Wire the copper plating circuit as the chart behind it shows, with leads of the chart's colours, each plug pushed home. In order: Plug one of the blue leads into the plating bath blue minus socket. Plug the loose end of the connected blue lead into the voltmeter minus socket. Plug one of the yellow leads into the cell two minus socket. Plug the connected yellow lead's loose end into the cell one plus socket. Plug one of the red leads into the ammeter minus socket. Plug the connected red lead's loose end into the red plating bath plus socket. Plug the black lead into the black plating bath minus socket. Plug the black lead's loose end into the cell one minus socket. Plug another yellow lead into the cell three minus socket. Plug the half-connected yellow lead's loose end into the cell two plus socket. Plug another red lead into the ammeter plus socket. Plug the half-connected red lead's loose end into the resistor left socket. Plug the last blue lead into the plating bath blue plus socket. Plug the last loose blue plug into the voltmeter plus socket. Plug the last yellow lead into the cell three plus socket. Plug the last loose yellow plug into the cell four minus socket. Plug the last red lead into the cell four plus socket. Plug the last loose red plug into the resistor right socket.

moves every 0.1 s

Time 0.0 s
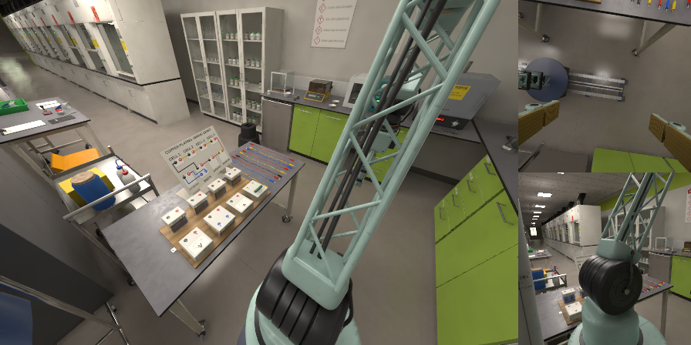C539 R621631409500600500559500581176e571462343

hold
B500498502
B500492509
B500483518
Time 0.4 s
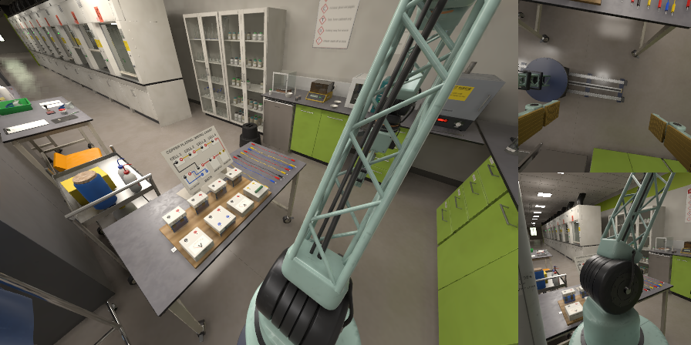C539 R621631409500600501559499581176e571462342

B499474527
B498466535
B498458543
B496451550
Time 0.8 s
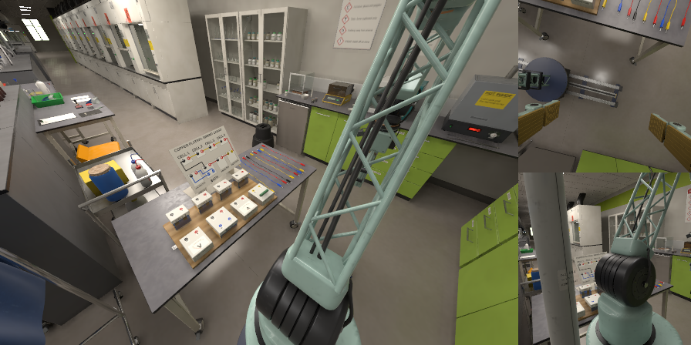C539 R621631409500600500559499581176e571462340

B493445556
B490440561
B487436565
B483434567
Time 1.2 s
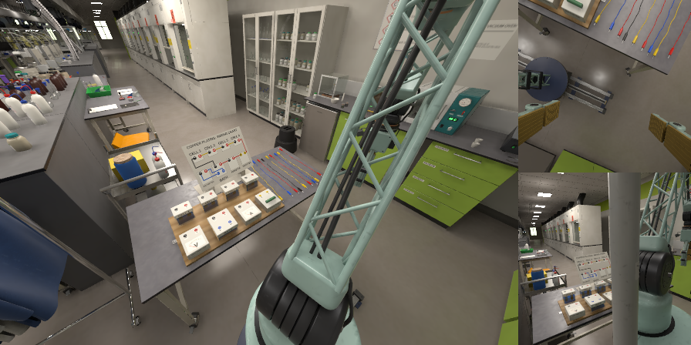C539 R621631409501600500559500581176e570462340

B479433569
B476433570
B473435570
B470439567
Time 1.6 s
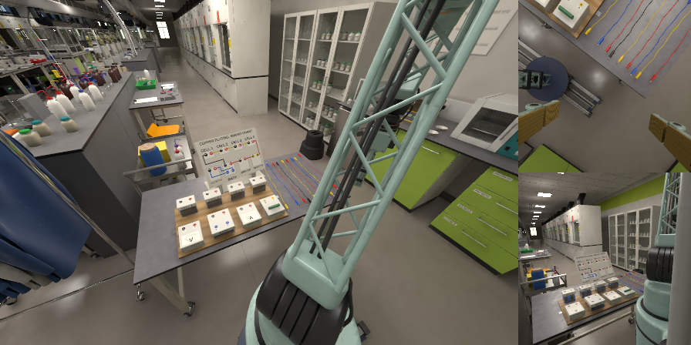C539 R621631409501600499559500581176e569462341

B468444564
B468450560
B470456555
B472462549
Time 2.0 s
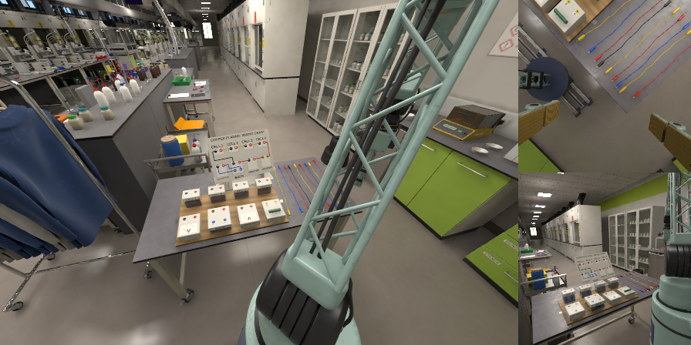C539 R621631409500600499559500581176e571462344

B475469541
B479476534
B483483526
B489489517
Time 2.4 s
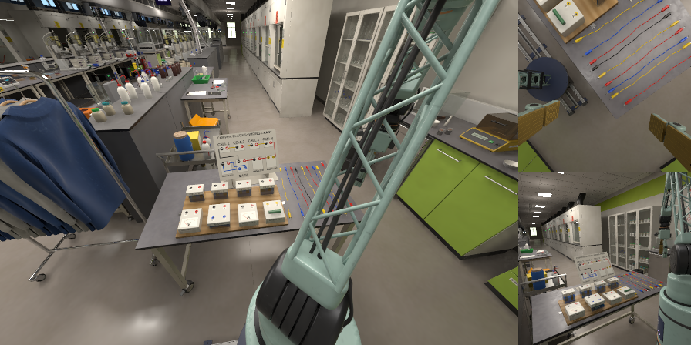C539 R621631409500600499559500581176e571462343

B495494507
hold
hold
hold
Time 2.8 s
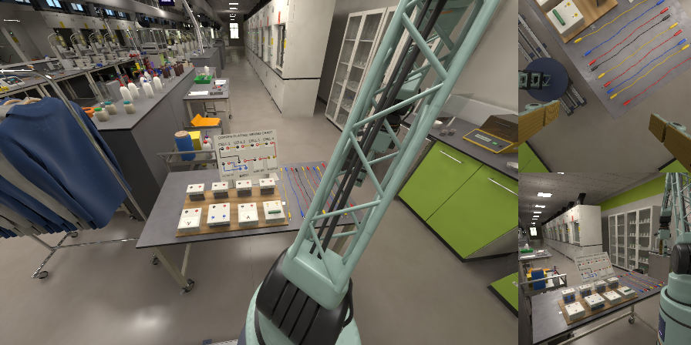C539 R621631409500600500559500581176e571462343

hold
hold
hold
hold
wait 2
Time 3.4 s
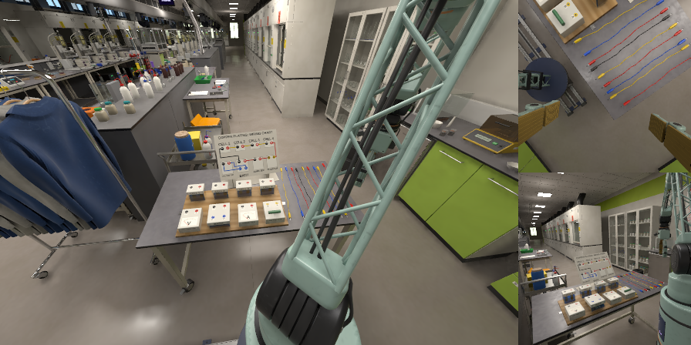C539 R621631409500600500559500581176e571462343

R500499500e498503497
Re496505495
Re496507495
Re496507494
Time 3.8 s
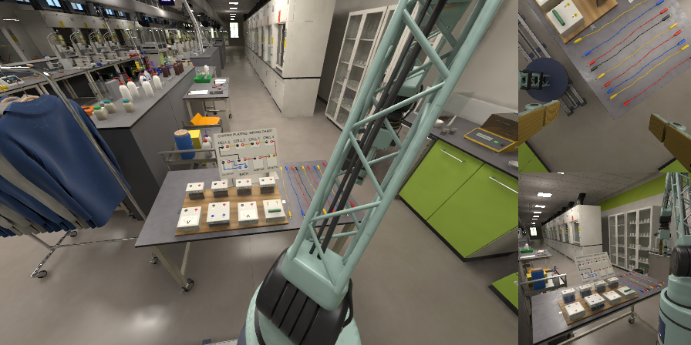C539 R621628409500600500559500581176e570460342

Re495508494
Re495509493
Re494511492
Re494513492
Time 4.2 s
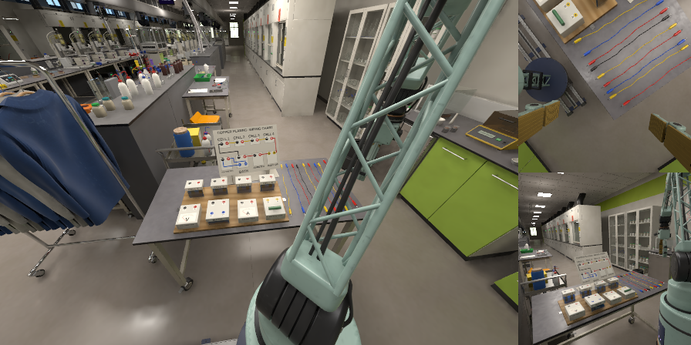C539 R621621409500600500559500581176e568458338

Re493514491
Re493514491
Re493515491
Re493516491
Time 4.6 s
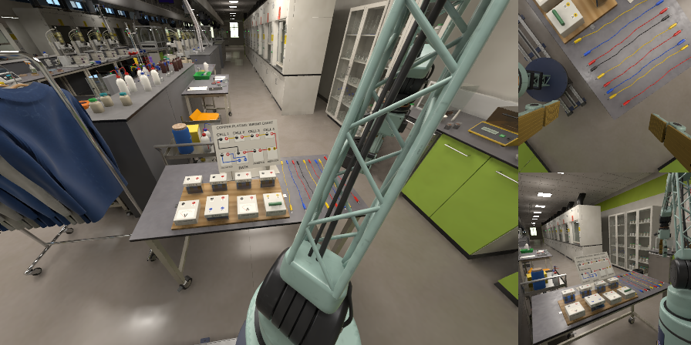C539 R621612409500600500559500581176e565455334

Re493516491
Re493516491
Re494517492
Re494517492
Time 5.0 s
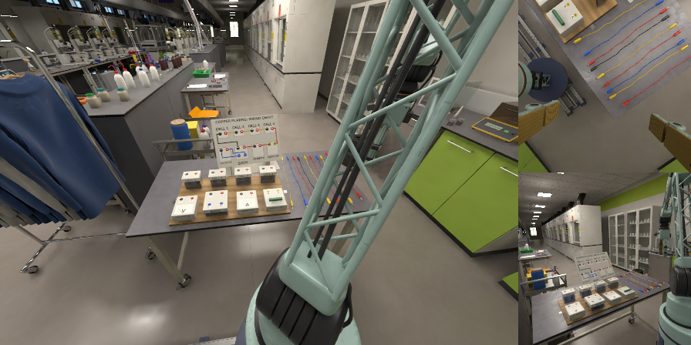C539 R621603409500600500559500581176e562453330

Re494517492
Re494517492
Re495518493
Re495518493
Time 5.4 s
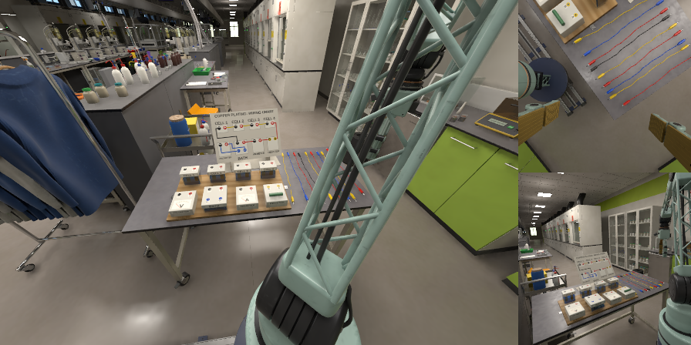C539 R621595409500600500559500581176e559452327

Re495518493
Re495518493
Re495518494
Re496518495
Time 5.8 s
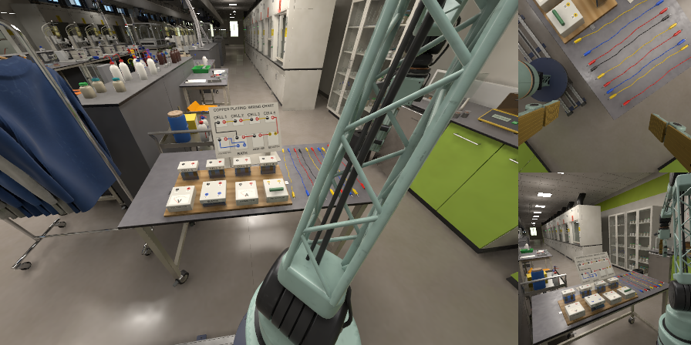C539 R621585409500600500559500581176e556449324

R500501500e497515496
Re497512497
Re498510498
R500501500e499509498
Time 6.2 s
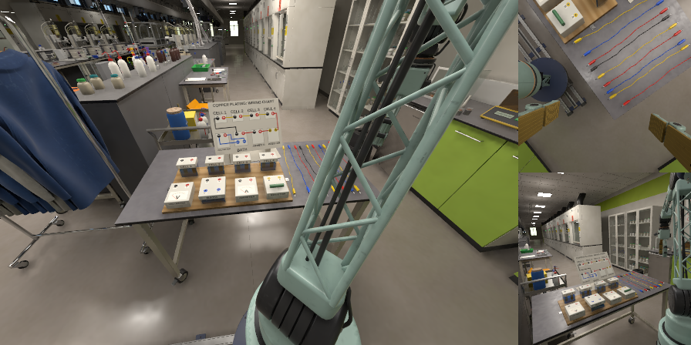C539 R621579409500600500559500581176e555449322

Re499507499
hold
R500501500
Re500502500
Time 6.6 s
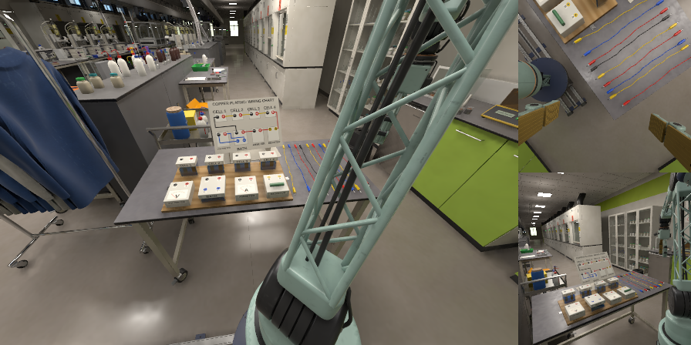C539 R621578409500600500559500581176e555449321

hold
hold
hold
hold
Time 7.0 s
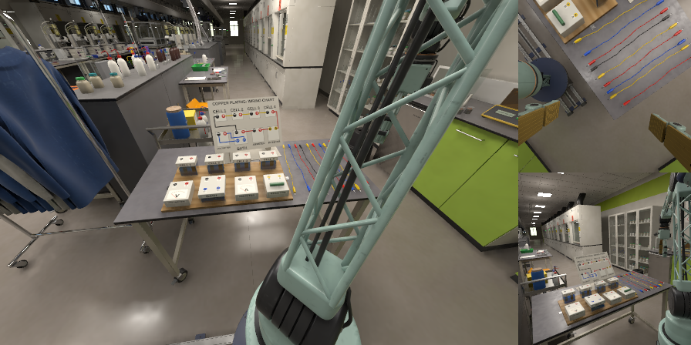C539 R621577409500600500559500581176e555449321

R495503503500503500460
R488505506500506500460
R477510512500510500460
R467514517500515500460
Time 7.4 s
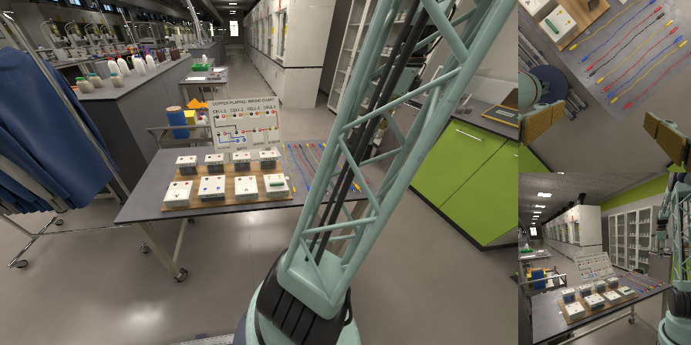C539 R614580412500600500568500573153e553449322

R459518521500519500460
R454520523500522500460
R451520525501523501460
R451520525501523501460
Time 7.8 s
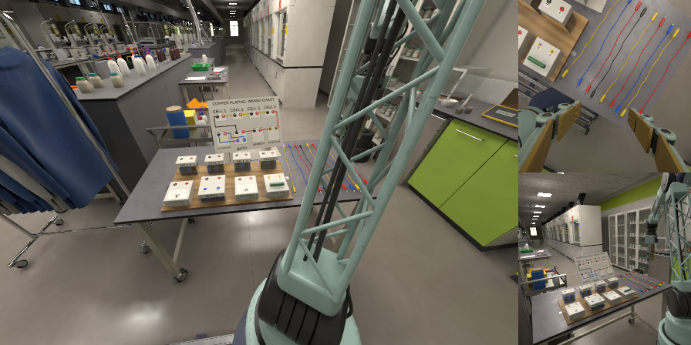C539 R594589422501600499588499547096e548450328

R451520524501523501460
R451521525501523501460
R451521526501523502460
R452521525502522502466
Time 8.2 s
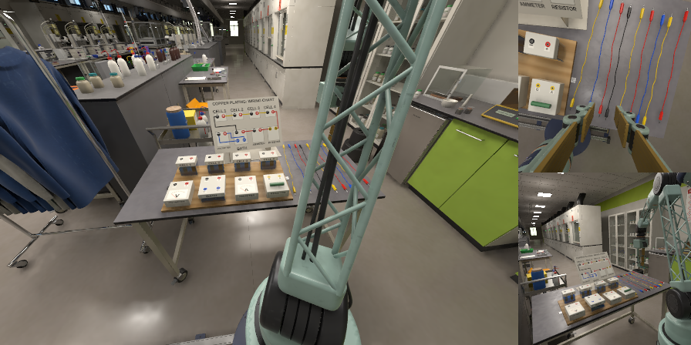C539 R573598432502600498599498514038e542452336

R456519522502520502500
R462515518502517502500
R474511514501513502500
R484507508501508502500
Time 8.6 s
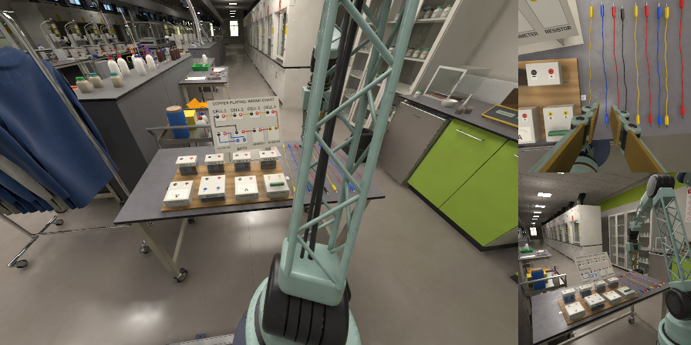C539 R560603439502600499600498493026e537454344

R492504504
R498501501501501502500
hold
hold
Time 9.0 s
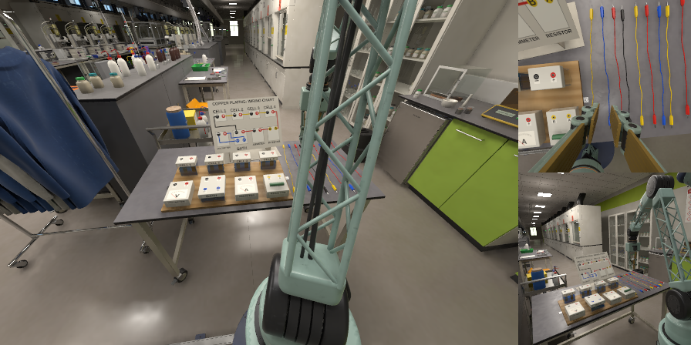C539 R558604440500600500599500489026e537455344

R500503497497499501500
R501508494493499501500
R503515489486498501500
R505520484480496502500
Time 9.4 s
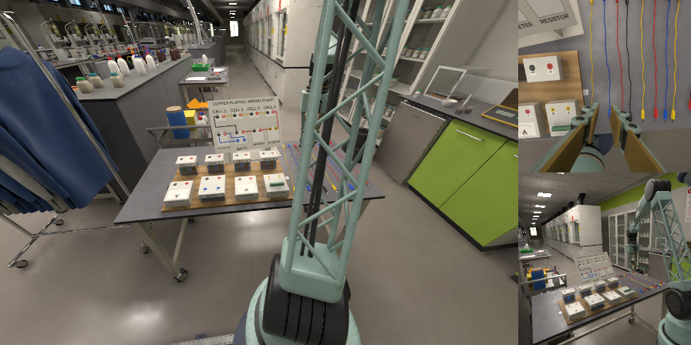C539 R559608436499599486600500492026e538458351

R506525481475495502500
R507527479473495501500
R506527479472495501500
R506526479472496500500
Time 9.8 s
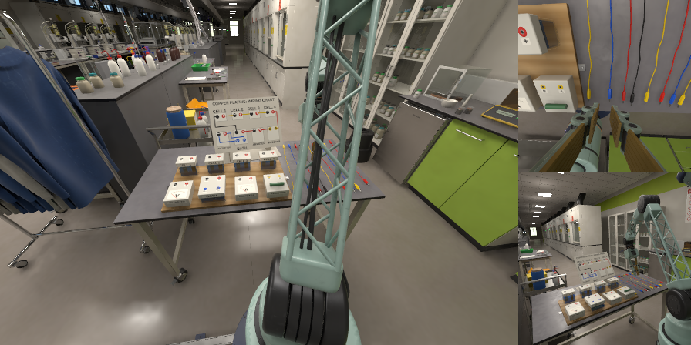C539 R562619428499587451600501499026e543472374

R506526479472495500500
R506528479473495500500
R506531482476496499500
R504532486481497498500
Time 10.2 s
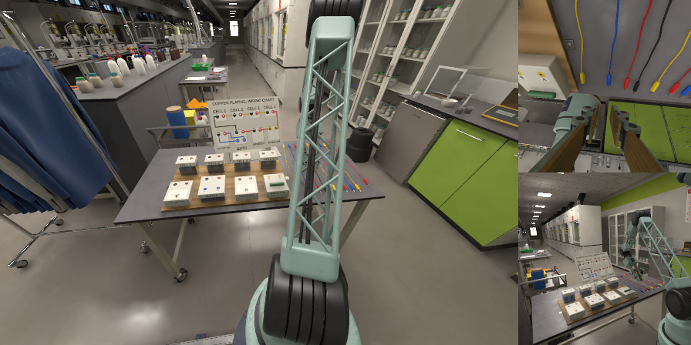C539 R564630420502567426600501504026e545493396

R502533490487497499500
R502530495493498499500
R501525498
R500517500
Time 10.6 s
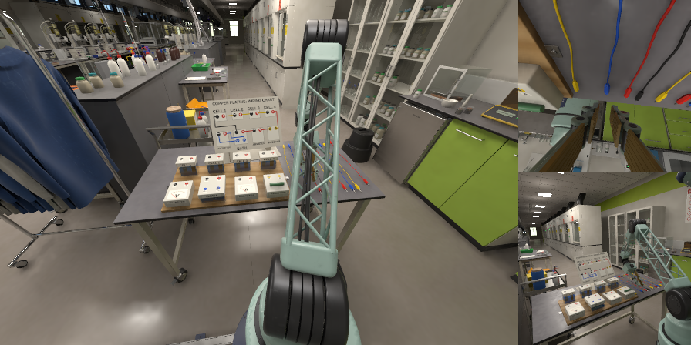C539 R565642418505557418600500506026e546508408

R500510500
R500504500
hold
hold
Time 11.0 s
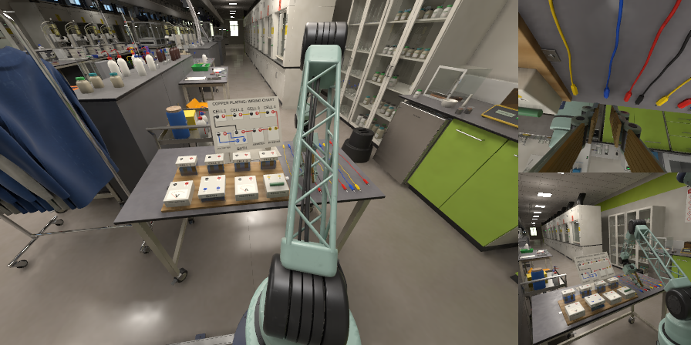C539 R565645418505557418600500506026e546509409

R500503500501499500500
R500507500500498500500
R499512500500497500500
R499515500500497500500
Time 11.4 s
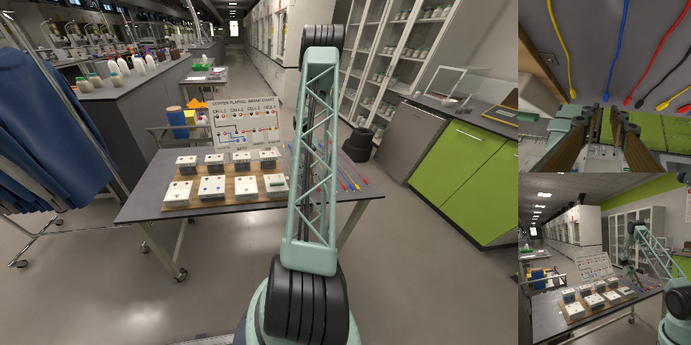C539 R564649418507558419600500509026e545510410

R499515500500497500500
R500513501
R500508500
R500505500
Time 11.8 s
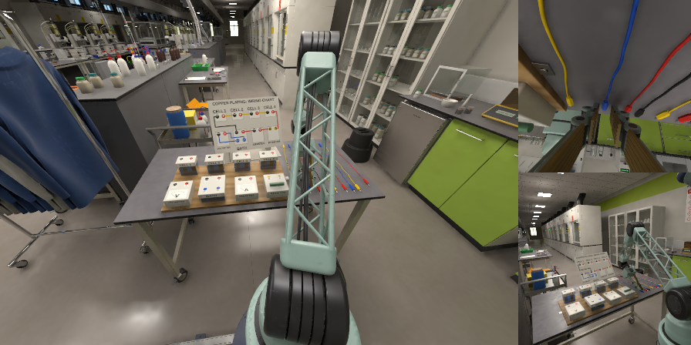C539 R564653418509557418599500511026e544514412

hold
hold
R500500500500500501474
hold
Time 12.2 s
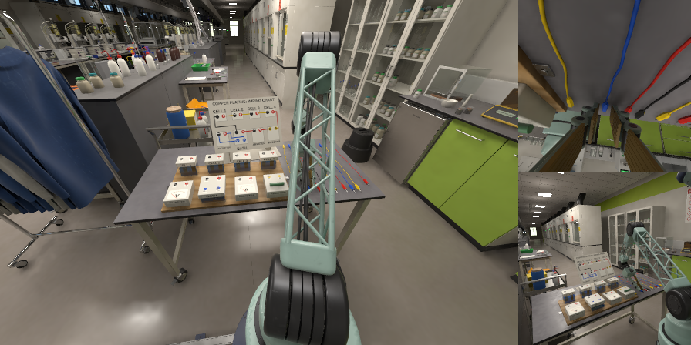C539 R564654418509557419599500511026e545514413

R500500500500500500500
hold
hold
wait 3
R500496500
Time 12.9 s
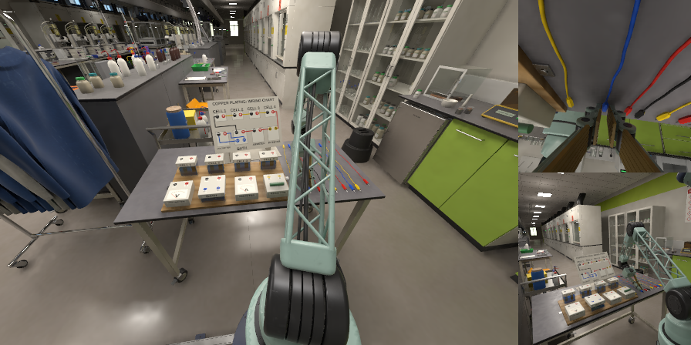C539 R564654418509557419599500511012e545514413

R500489500
R500478499501500500500
R501468498502500500500
R501456496504500500500
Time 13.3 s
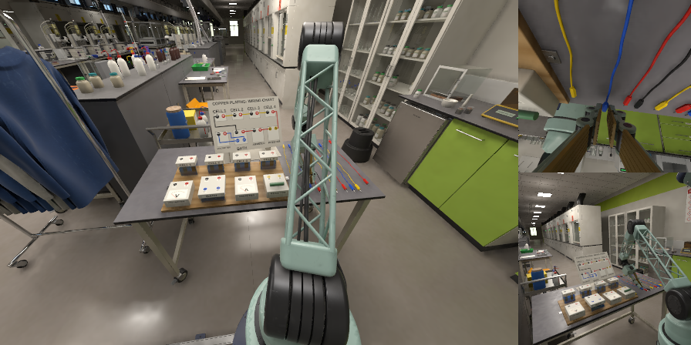C539 R564647417509558419599500511012e544507408

R502448494505500501500
R503442492506500501500
R504440491507499501500
R504439490507499501500
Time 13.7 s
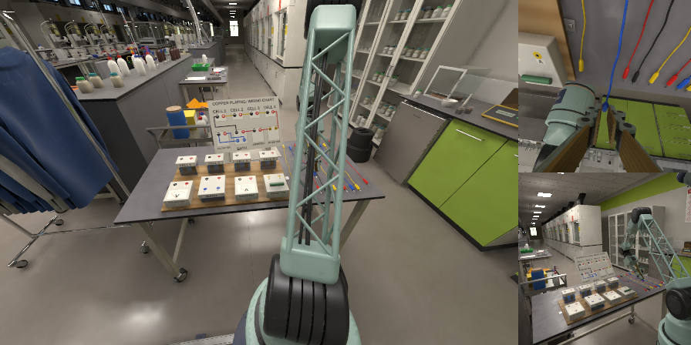C539 R566621414509568427599500512012e542486389

R504438490507499501500
R504438490507500501500
R503438490507500501500
R503440493507499501500
